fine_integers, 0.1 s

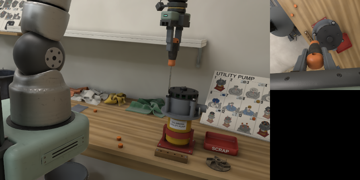R 470 -172 397, 2 0 -100, 96 -29 2, 31. Base. Camera -325 -480 448, 84 48 -25, 51 -86 7
46973,-17200,39709,25102,18669,184,3096,0,0,0

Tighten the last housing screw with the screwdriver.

46985,-17306,39727,24523,19429,190,2156,0,7,0
